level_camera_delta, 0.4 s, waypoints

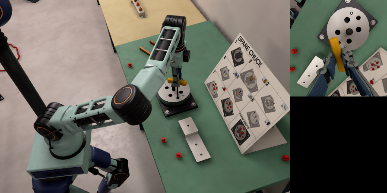R 37 841 820, 0 100 1, 36 -1 93, 17. Base. Camera 1015, -9 75 66, 99 12 0

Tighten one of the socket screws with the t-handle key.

R498499500500597501483 B500500500
